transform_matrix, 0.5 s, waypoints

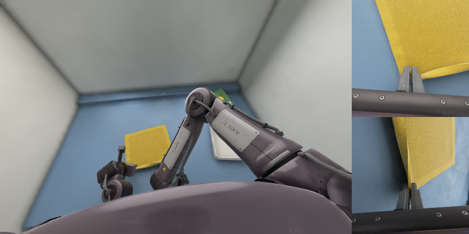R 318 -17 30, 64 6 -76, 76 -1 64, 3. L 322 205 34, 34 0 -94, -26 -96 -9, 3. Base. Camera 127 -11 689, 59 -9 -80, -16 -99 0
right matrix: -0.027 0.764 0.644 0.318 0.998 -0.013 0.057 -0.017 0.052 0.645 -0.763 0.030; gripper: 0.003
left matrix: 0.903 -0.261 0.340 0.322 -0.277 -0.961 -0.002 0.205 0.327 -0.092 -0.940 0.034; gripper: 0.003
base: 0.000 0.000 0.000

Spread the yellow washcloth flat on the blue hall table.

right matrix: -0.027 0.765 0.644 0.318 0.998 -0.012 0.057 -0.016 0.051 0.644 -0.763 0.031; gripper: 0.004
left matrix: 0.904 -0.261 0.339 0.321 -0.276 -0.961 -0.003 0.206 0.327 -0.091 -0.941 0.034; gripper: 0.004
